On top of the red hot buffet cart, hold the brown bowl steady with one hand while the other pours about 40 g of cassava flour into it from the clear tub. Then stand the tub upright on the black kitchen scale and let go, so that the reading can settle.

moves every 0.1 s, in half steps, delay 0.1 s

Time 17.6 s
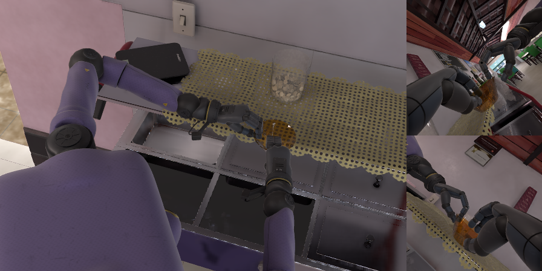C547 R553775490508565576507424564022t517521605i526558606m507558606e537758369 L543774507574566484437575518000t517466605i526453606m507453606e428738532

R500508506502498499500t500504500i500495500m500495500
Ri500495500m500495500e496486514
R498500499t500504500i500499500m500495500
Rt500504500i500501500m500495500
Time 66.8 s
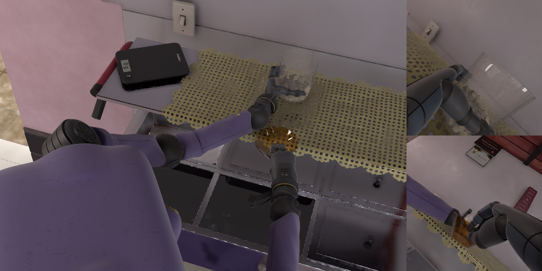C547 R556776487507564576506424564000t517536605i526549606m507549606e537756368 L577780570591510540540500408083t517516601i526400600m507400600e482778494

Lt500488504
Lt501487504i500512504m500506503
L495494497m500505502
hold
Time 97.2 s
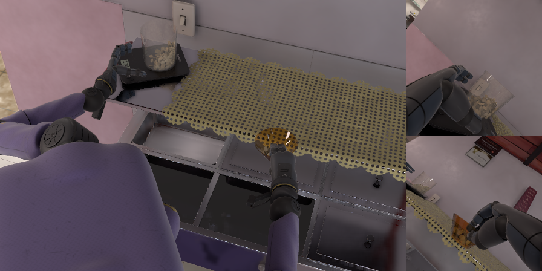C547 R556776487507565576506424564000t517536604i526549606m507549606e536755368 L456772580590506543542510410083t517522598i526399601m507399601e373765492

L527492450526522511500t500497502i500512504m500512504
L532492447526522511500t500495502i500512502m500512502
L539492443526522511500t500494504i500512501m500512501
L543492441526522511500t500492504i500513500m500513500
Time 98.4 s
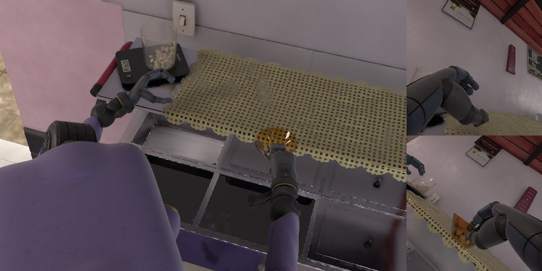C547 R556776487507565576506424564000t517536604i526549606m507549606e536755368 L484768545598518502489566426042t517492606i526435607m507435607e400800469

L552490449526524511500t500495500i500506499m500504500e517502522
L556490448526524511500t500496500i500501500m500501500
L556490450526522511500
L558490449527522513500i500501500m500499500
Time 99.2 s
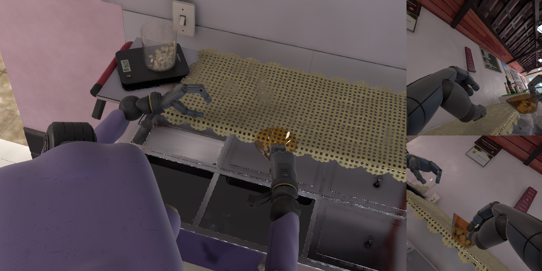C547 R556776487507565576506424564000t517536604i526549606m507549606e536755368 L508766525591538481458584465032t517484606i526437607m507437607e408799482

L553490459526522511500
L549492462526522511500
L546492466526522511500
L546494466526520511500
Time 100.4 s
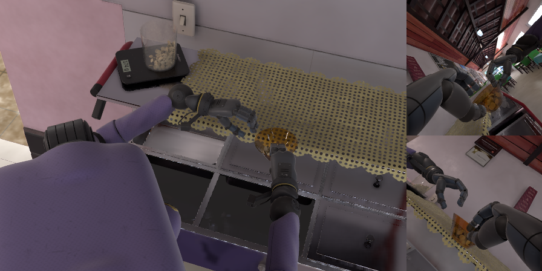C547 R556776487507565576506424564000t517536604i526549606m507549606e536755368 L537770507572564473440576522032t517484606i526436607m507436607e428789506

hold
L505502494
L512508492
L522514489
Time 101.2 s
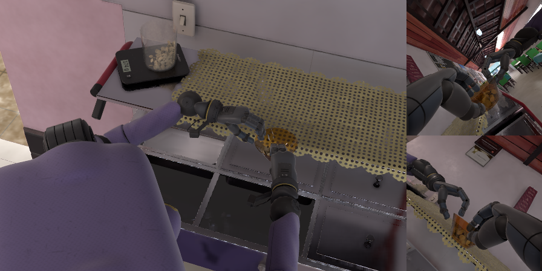C547 R556776487507565576506424564000t517536604i526549606m507549606e536755368 L543775505572564473440577522024t517479606i526440607m507440607e433791504

L508506493t500496500i500505500m500505500
Lt500496500i500505500m500505500
L501498496t500495500i500505500m500505500
Lt500495500i500505500m500505500
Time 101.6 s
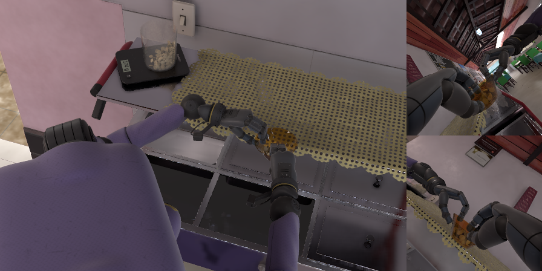C547 R556776487507565576506424564000t517536604i526549606m507549606e536755368 L545776504572564473440577522014t517475606i526446607m507446607e435791503

Lt500495500i500505500m500505500
Lt500495500i500505500m500505500
Lt500494500i500505500m500505500
Lt500500499i500505500m500505500
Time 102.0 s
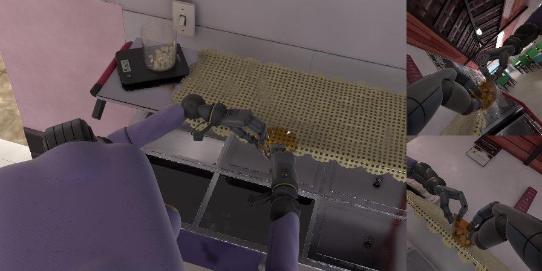C547 R556776487507565576506424564000t517536604i526549606m507549606e536755368 L545776504572564473440577522004t517471606i526451607m507451607e435791503

Lt501489496i500506497m500503498
Lt502479491i500511493m500506496
Lt503471487i500515490m500508495
Lt503474488
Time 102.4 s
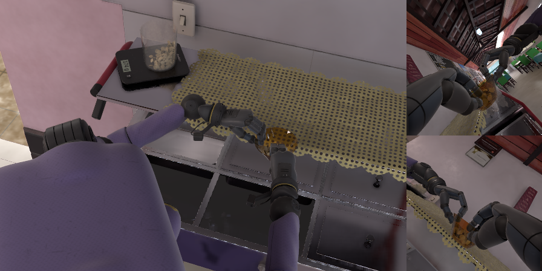C547 R556776487507565576506424564000t517536604i526549606m507549606e536755368 L545776504572564473440577522000t517469605i526453606m507453606e435791503

Li500517490
Rt502509497i500494498m500492496 Lm500509495
Rt500501500i500499500m500499500
Rt500498500i500502500m500502500
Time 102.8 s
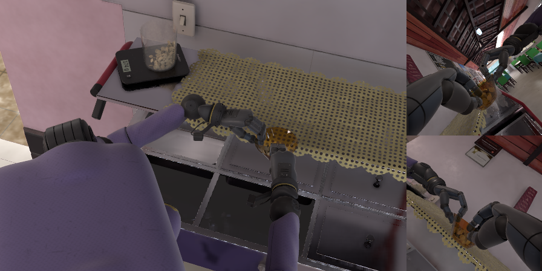C547 R556776487507564576506424564000t517535604i526549606m507549606e536755368 L545776504572564473440577522000t517468605i526453606m507453606e435791503

Rt500496500i500504500m500504500
Rt500488500i500511499m500511499
Rt500483500i500514499m500513499
Rt500484500i500510500m500510500
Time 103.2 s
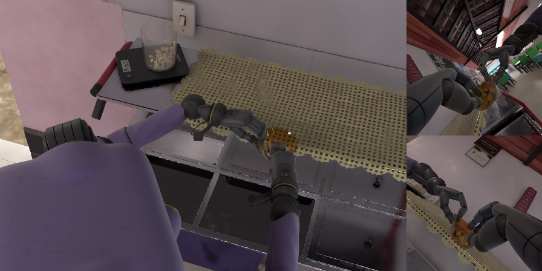C547 R556776487507564576506423564007t517531605i526553606m507553606e536755368 L545776504572564473439576522000t517468605i526453606m507453606e435791503

Rt500492500
Rt500498501
Rt500500501
hold
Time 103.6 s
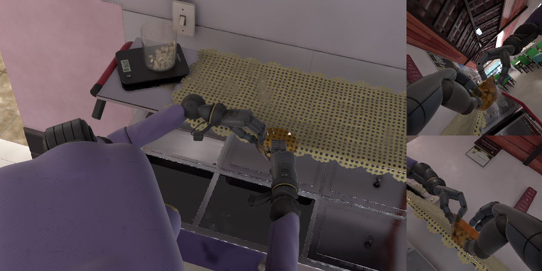C547 R556776487507564576506423564030t516517605i526563606m507563606e536755368 L545776504572565473439576522000t517468605i526453606m507453606e435791503

hold
hold
hold
hold
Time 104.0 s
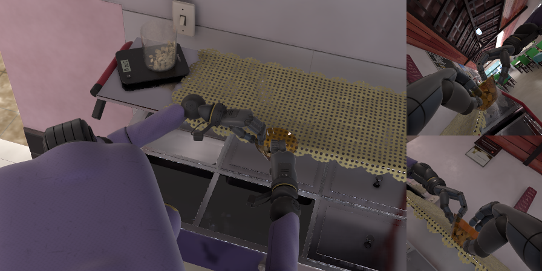C547 R556776487507564576506423564030t516517606i526563606m507563606e536755368 L545776504572564473439576522000t517468605i526453606m507453606e435791503

hold
R498494492
R495488485
R496476472
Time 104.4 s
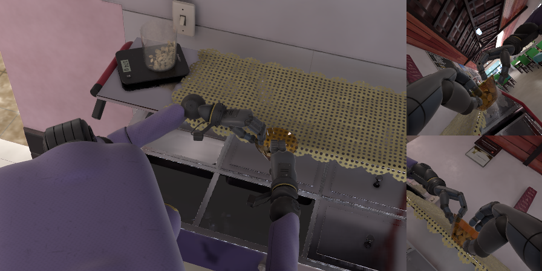C547 R556775487507564576506423564030t516517606i526563606m507563606e536755368 L545776504572564473439576522000t517468605i526453606m507453606e435791503

R496466457
R499460442500498500500
R503460432500496500500
R507466431500496500500t500488500i500512500m500512500 L494496502500498500500
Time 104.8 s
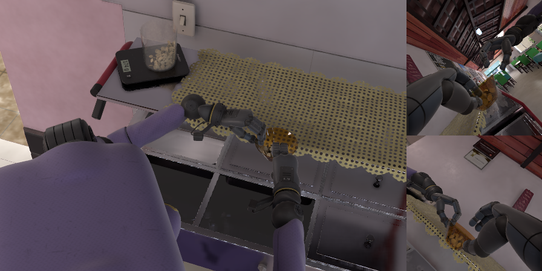C547 R556769477507564576505423564030t516517606i526563606m507563606e541754358 L545776504572564473439576522000t517468605i526453606m507453606e435791503

R510472435500494500500t500480500i500520500m500520500 L491494513500494500500
R509480445500494500500 L485492527502488499500
R507484460500496500500 L478492544502482499500
R501490477500496500500 L469492559499474498500
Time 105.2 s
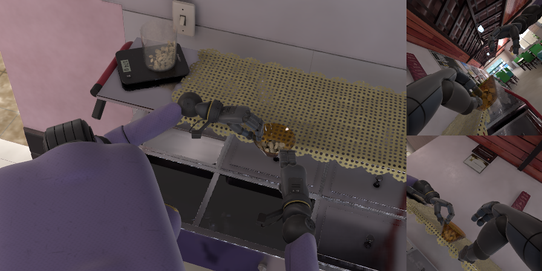C547 R558764465504564576503423564065t516500606i526581607m507581607e546748345 L543776509573565478438576519000t517468605i526453606m507453606e433791504

R499494488 L465488573499468498500
L462488582500466500500
L460488585502466499500
L460490585501466498500
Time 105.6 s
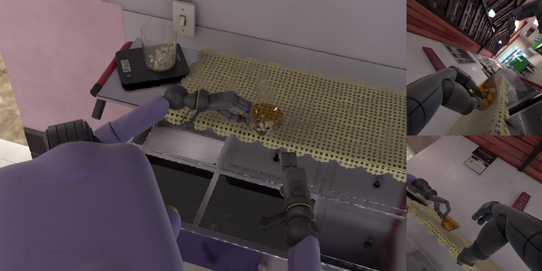C547 R558763463503564576502424564070t516497606i526583606m507583606e547746343 L536775526576565495435576504000t517468605i526453606m507453606e426790504

L462492584499464498500
L462494584500464500500
L460496585502464499500
L460498585502464499500
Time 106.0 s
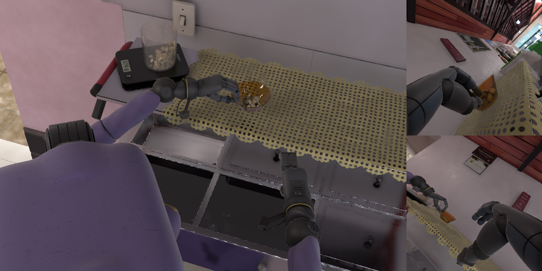C547 R558763463503564576502424564070t516497606i526583606m507583606e547746343 L528774546575565515437576487000t517468605i526453606m507453606e421789504

L462500582500464500500
L465502579500464500500
L468504574502464499500
L471506565502466499500
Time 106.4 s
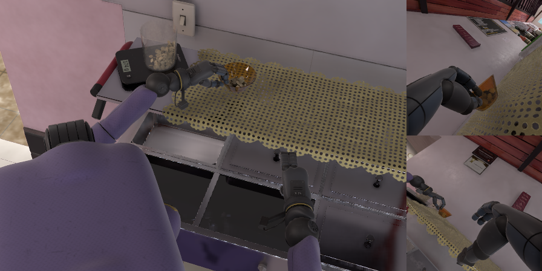C547 R558763464503564576502424564070t516497606i526583606m507583606e547746343 L521775565568565534442576471000t517468605i526453606m507453606e422791502

L475506555500470500500
L478512544500478500500
L482518537
L485520525
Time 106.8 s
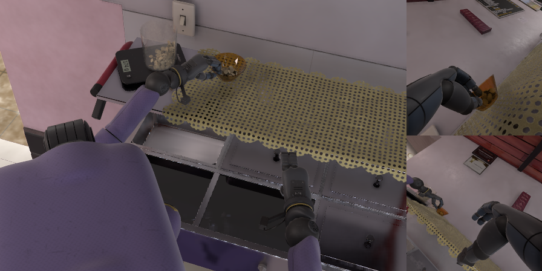C547 R558763463503564576502424564070t516497606i526583606m507583606e547746343 L516778577560565547449576461000t517468605i526453606m507453606e429794499

L490516509
L497514497501500498500e505506494
L500512494e508508491
L501506496e503502497
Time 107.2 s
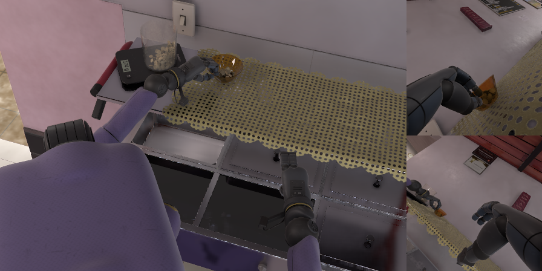C547 R558763464503564576502424564070t516497606i526583606m507583606e547746343 L514783580561564547449577461000t517468605i526453606m507453606e427794500

Le501498502
L497496497
hold
hold
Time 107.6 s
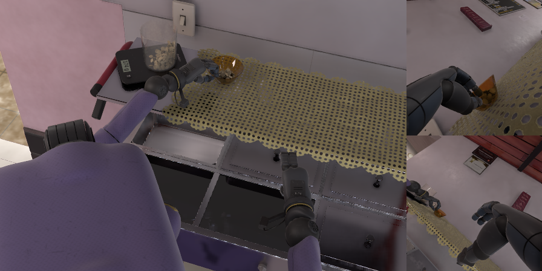C547 R558763463503564576502424564070t516497606i526583606m507583606e547746343 L515784580561564547449577461000t517468605i526453606m507453606e427794500

L499496496
L499498496
L497500497
L497502497
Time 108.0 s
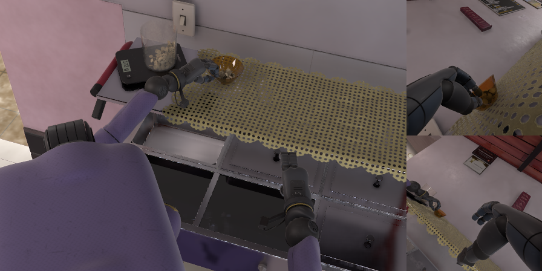C547 R558763463503564576502424564070t516497606i526583606m507583606e547746343 L515784580561564547449577461000t517468605i526453606m507453606e427794500

L497496497
L499494496
hold
Lt502476489m500510495
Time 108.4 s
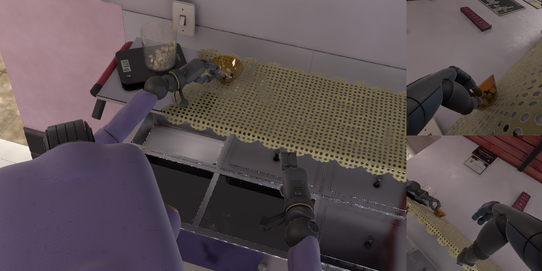C547 R558763463503564576502424564070t516497606i526583606m507583606e547746343 L515784580561564547449577461000t517467605i526453606m507453606e427794500

hold
hold
Lt502477490
L499498496t501489496i500508496m500505498
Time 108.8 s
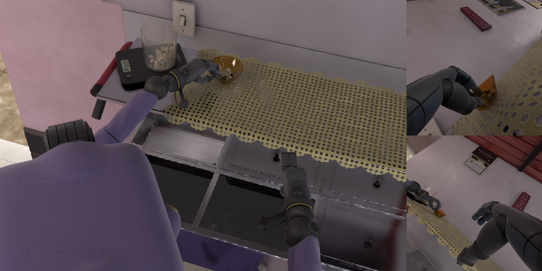C547 R558763463503564576502424564070t516497606i526583606m507583606e547746343 L515784580561564547449577461000t517468605i526453606m507453606e427794500

Lt500501500i500499500m500499500
Lt500502500i500497500m500497500
L497498497t500504500i500496500m500496500
Lt500512500i500489500m500489500
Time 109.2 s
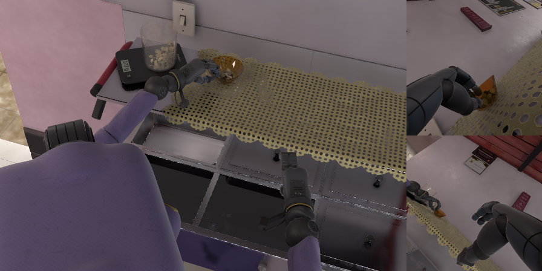C547 R558763463503564576502424564070t516497606i526583606m507583606e547746343 L515784580561564547449577461004t517469605i526450607m507450607e427794500

Lt500514500i500486499m500486499
Lt500510500i500489499
Lt500504500i500496500m500495500
Lm500500501
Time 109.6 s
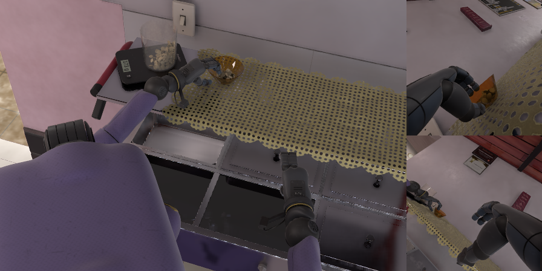C547 R558763463503564576502424564070t516497606i526583606m507583606e547746343 L515785580561564547449577461029t517482605i526437606m507437606e427794500

hold
Lm500501500
hold
hold
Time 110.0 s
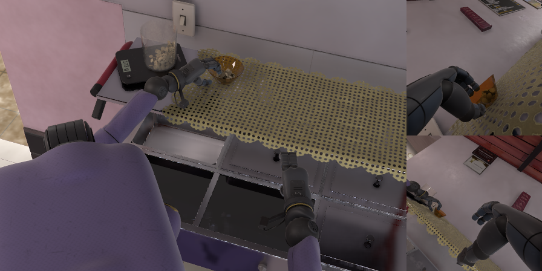C547 R558763463503564576502424564070t516497606i526583606m507583606e547746343 L515785580561564547449577461028t517481605i526438607m507438607e427794500

L499494496
L496490493
L488482489
L478470482
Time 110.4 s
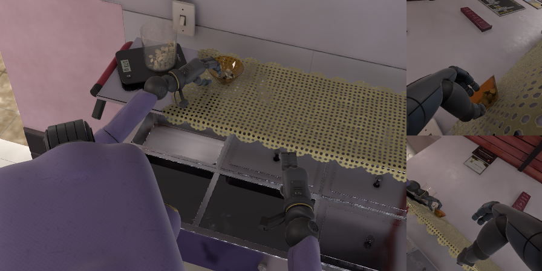C547 R558763463503564576502424564070t516497606i526583606m507583606e547746343 L514784579561564547449577461028t517481605i526438607m507438607e427794499

L469456472
L467448460
L468446449t500501500i500499500m500499500
L471448444t500513500i500487500m500487500
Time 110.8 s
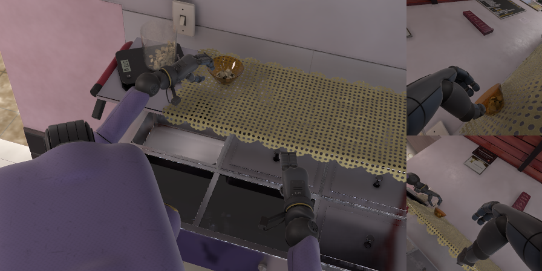C547 R558763463503564576502424564070t516497606i526583606m507583606e547746343 L508775573561564547449577461028t517481605i526438607m507438607e424796496

L477454442t500521500i500479500m500479500
L483462451
L489474464
L494484479
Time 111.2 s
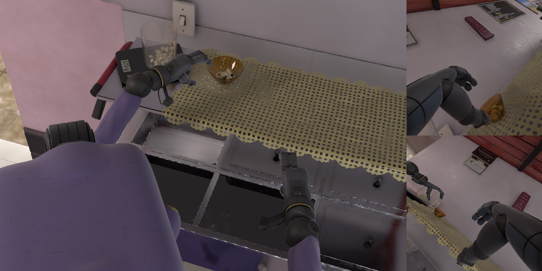C547 R558763463503564576502424564070t516497606i526583606m507583606e547746343 L504767563561564547449577461061t517498606i526421607m507421607e422798492

hold
hold
hold
L497496497
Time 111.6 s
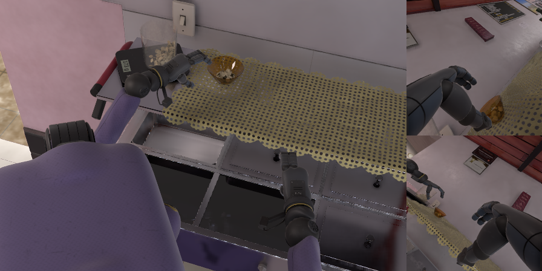C547 R558763463503564576502424564070t516497606i526583606m507583606e547746343 L503765561561564547449577461070t517503605i526417607m507417607e422799491

hold
hold
hold
hold
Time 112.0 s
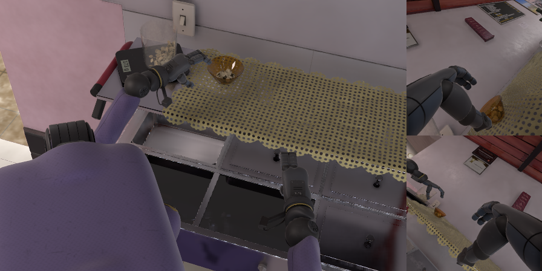C547 R558763463503564576502424564070t516497606i526583606m507583606e547746343 L503765561561564547449577461070t517503605i526417607m507417607e422799491

hold
hold
hold
hold
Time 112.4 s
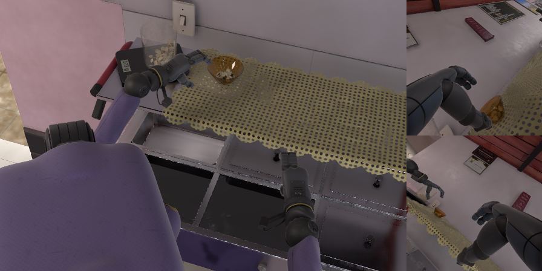C547 R558763463503564576502424564070t516497606i526583606m507583606e547746343 L503765561561564547449577461070t517503605i526417607m507417607e422799491

hold
hold
hold
hold
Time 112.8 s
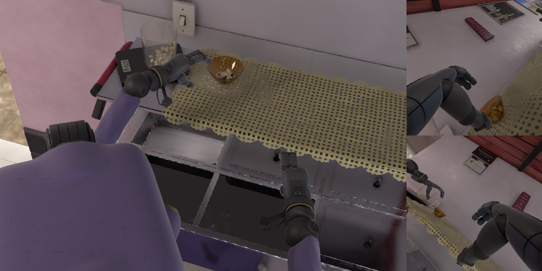C547 R558763463503564576502424564070t516497606i526583606m507583606e547746343 L503765561561564547449577461070t517503605i526417607m507417607e422799491

done
